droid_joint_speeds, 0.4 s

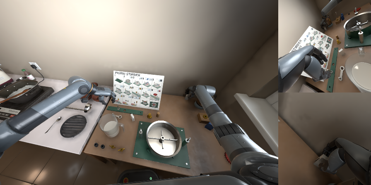R joints 29 38 -7 53 47 -42 -11, 678 -504 57, 10 0 -100, 99 -3 10, 30, tips 17 23 123, 26 70 125, 6 69 125, -13 40 67. L joints 30 64 -33 117 82 -61 -20, 530 168 206, 0 -1 -100, -42 91 -1, 34, tips 16 -21 124, 26 -72 125, 6 -72 125, -13 -41 66. Torso joints 702. Base. Head -4 46. Camera 129 -5 698, 69 -5 -72, -7 -100 0

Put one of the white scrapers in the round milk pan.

[-0.01, 0.00, 0.00, 0.02, 0.00, 0.00, 0.01, 0.82, 0.000, 0.007, 0.000, -0.001, -0.012, 0.000, 0.000, -0.013, 0.000, 0.000, 0.000, 0.000, 0.00, 0.00, 0.00, 0.01, 0.00, 0.00, 0.00, 0.65, 0.000, 0.000, 0.000, 0.000, 0.000, 0.000, 0.000, 0.000, 0.000, 0.000, 0.000, 0.000, 0.000, 0.001, 0.000, 0.002, 0.00, 0.00]
